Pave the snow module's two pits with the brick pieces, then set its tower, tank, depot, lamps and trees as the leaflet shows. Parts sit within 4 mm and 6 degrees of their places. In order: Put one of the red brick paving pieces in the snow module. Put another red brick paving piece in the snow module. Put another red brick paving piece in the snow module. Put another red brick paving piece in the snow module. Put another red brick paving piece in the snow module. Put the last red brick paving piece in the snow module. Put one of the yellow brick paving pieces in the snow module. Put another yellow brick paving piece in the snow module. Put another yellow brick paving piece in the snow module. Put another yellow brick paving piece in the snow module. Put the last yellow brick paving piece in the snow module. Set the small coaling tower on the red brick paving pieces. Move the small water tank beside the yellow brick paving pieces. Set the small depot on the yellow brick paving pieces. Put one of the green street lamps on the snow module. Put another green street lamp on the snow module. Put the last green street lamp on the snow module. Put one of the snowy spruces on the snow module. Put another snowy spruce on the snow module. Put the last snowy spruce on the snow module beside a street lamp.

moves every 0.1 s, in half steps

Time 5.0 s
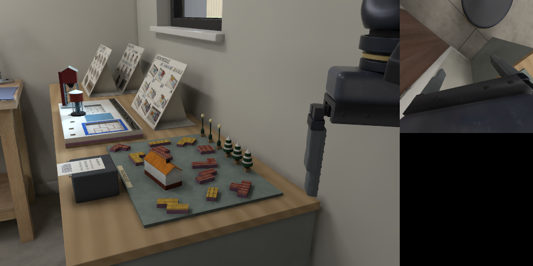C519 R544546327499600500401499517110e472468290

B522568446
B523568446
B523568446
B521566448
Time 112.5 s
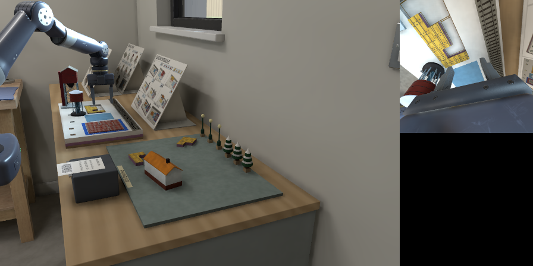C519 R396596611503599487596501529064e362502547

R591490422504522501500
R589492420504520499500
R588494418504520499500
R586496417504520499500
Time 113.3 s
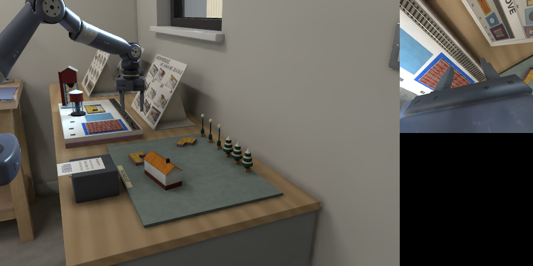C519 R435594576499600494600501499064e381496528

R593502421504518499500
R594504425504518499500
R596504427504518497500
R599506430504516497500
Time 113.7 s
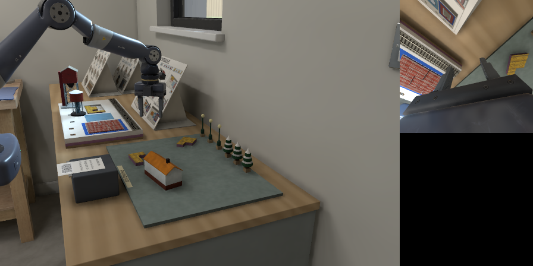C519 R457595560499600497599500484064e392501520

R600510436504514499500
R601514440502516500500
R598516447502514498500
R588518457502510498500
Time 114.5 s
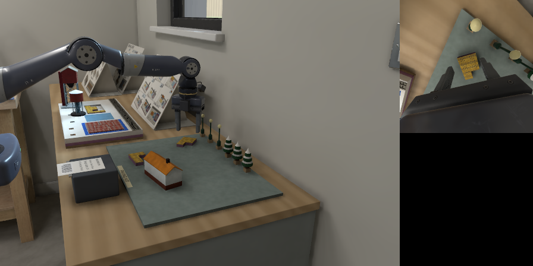C519 R491604542500600500595500470064e413530512

hold
hold
hold
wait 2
R498500500
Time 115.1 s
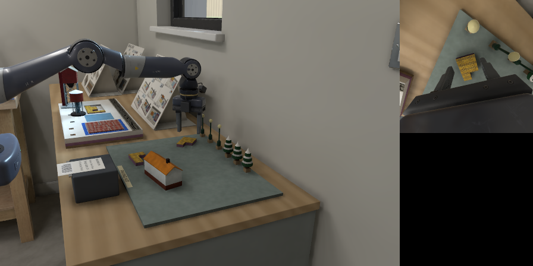C519 R492604542500600500595500470064e413530512

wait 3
R498498498
hold
hold
R498510498500500500494
R500522498
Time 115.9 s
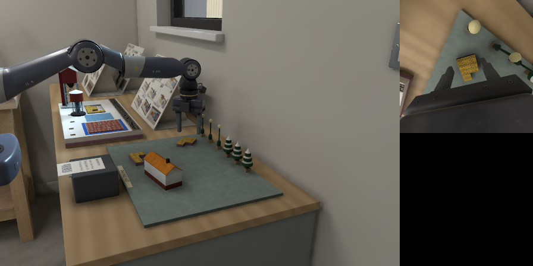C519 R491604542500600500595500470064e413531512

R500526498
R500522498
R498514498
R498508500
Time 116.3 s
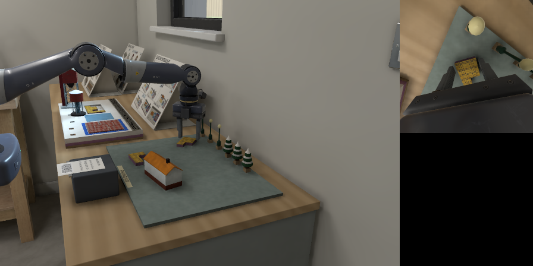C519 R491610542500600500595500470058e414533512

hold
hold
hold
R498498498500500500485
hold
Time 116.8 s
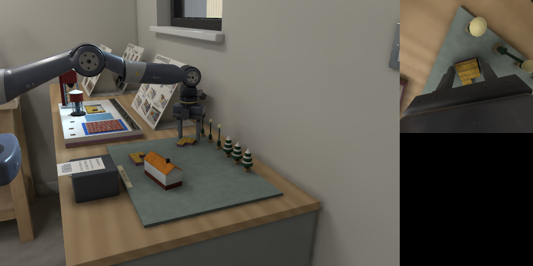C519 R491611542500600500595500470054e414533513

hold
hold
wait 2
R498482498502500500504
R490466502502498500500
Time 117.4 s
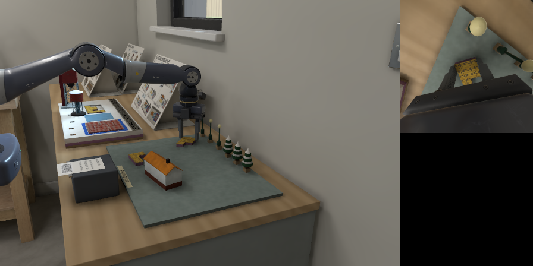C519 R491610542500600500595500470050e414532512

R466458515500490500500
R439462530498478500500
R424466539500460500500
R422472539500444500500
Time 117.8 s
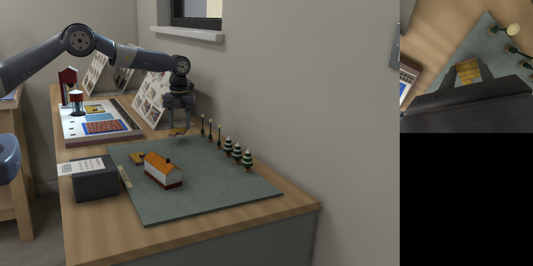C519 R480602548500600500599500487050e406517515

R424478539500436500500
R428482538500436500500
R432484537500436502500
R436486537498436502500
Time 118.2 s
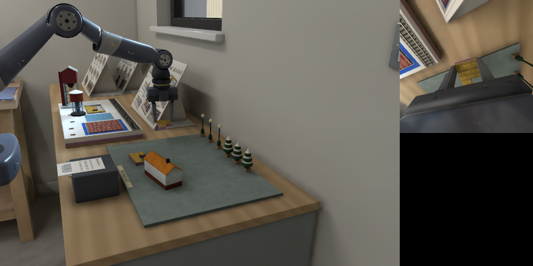C519 R464597557501600500593499536050e396504518

R438490536500434500500
R440490538500432500500
R444490535500434500500
R446492535500432500500
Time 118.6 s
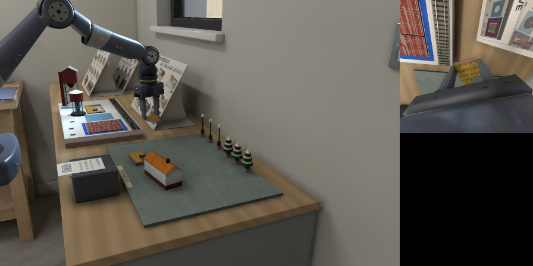C519 R452596565501600500564499577050e389498521

R447494534500432500500
R451494534500434500500
R451496534500434500500
R451496534500432502500
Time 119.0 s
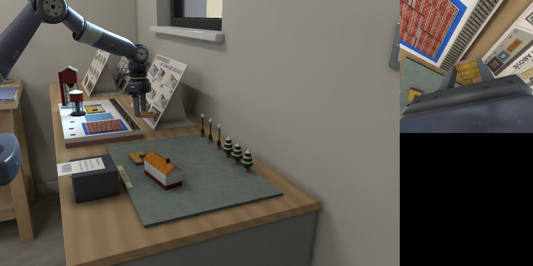C519 R441595573501600500517499598050e383495524

R455496533500432502500
R457496533500432500500
R457498533500432500500
R458498534500432500500
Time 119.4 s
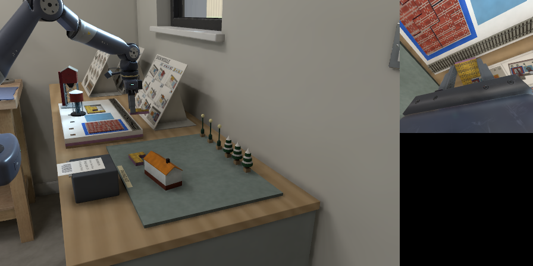C519 R432594580500600501471499596050e378494528

R462498534500434500500
R462498534500432500500
R462498534500432500500
R464498533500432500500
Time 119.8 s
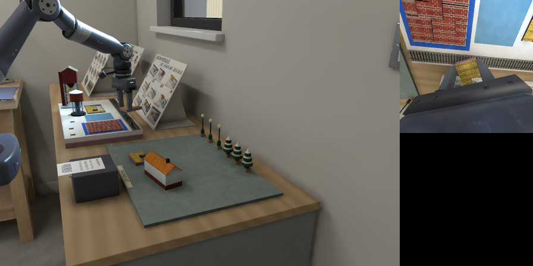C519 R423594589500600501423500564050e374494532

R464500533500432500500
R464500533500432500500
R466500533500432500500
R466498535500432500500
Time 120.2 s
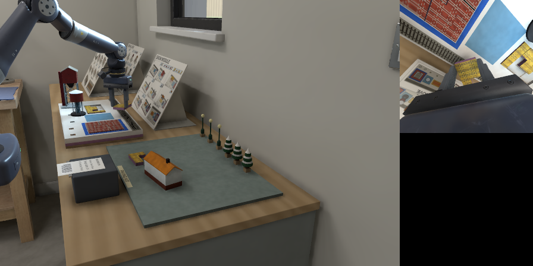C519 R416595596500600500403500524050e371495536

R466498537500430500500
R466500535500432500500
R466500537500432500500
R468500537500434500500
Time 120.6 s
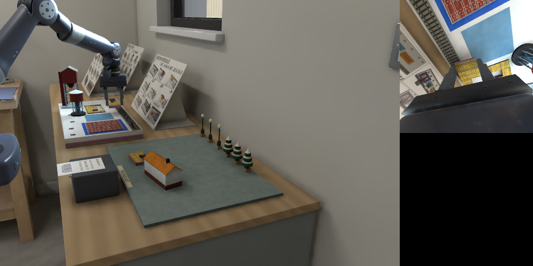C519 R407595606500600500406500465050e368498540

R466500537502432500500
R466500537500432500500
R465498539500432500500
R465500541500432500500
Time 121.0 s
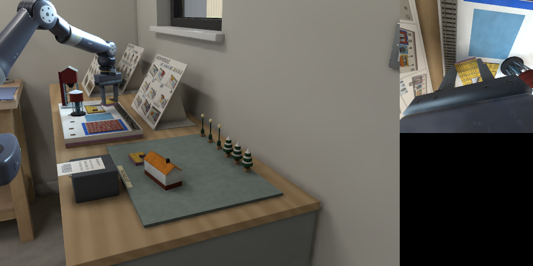C519 R401595613500600500431500427050e365501545

R465500543500432500500
R465500543500432500500
R463500544500432500500
R462500546500434500500
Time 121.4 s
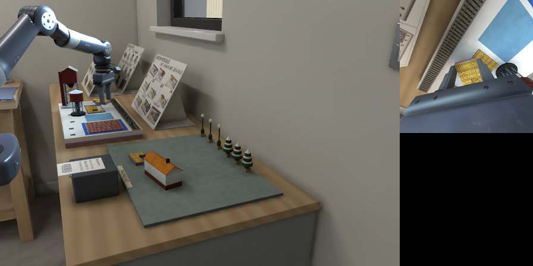C519 R392596625500600499483499401050e362507551

R458502549500434502500
R460502548500436502500
R462504546502446500500
R467506539502458500500
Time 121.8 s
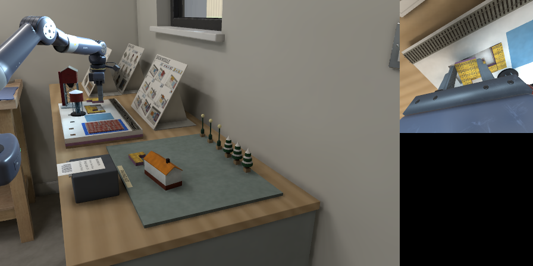C519 R385597634499600499526499403050e358516558

R473510530500476500500
R481514520
R490510510
hold
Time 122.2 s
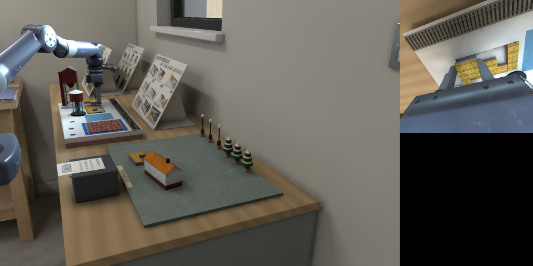C519 R379600641500600499540499409050e356522562

hold
hold
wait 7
R499498496
hold
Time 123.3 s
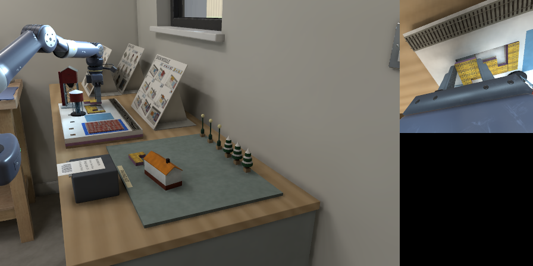C519 R380600641500600499540499408050e356522562

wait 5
R500500498
R500504498
R500508498500498500500
R500508498
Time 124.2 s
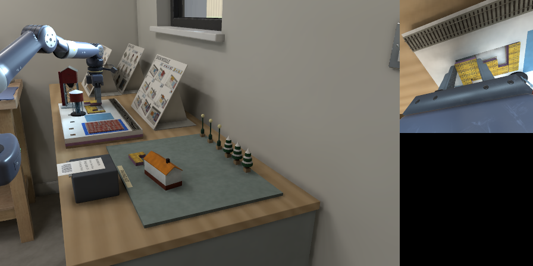C519 R380601641500600499541499409050e356522562

R500506498
R500506498
R499506496
R499506496
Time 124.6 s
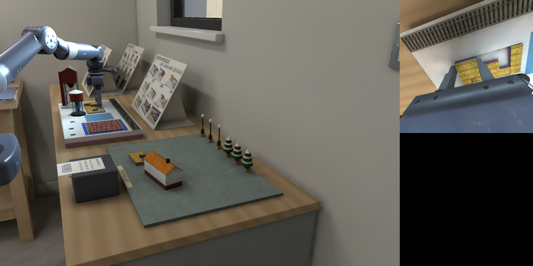C519 R380603641500600499541499409050e356523562

R500506498
R500508498
R500506498
R498504498
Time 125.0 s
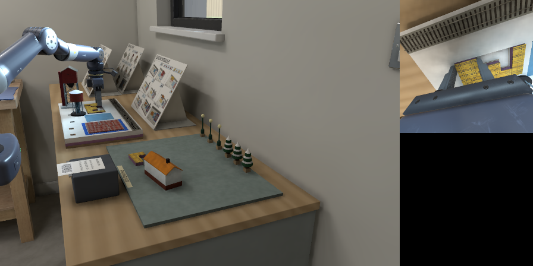C519 R380605641500600499541499409050e356524563

R498502498
R500500498
hold
hold
hold
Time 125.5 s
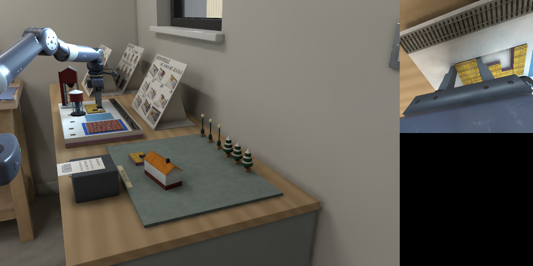C519 R380605641500600499541499409050e356524563

R500498498500500500510
R500498498500500500509
hold
hold
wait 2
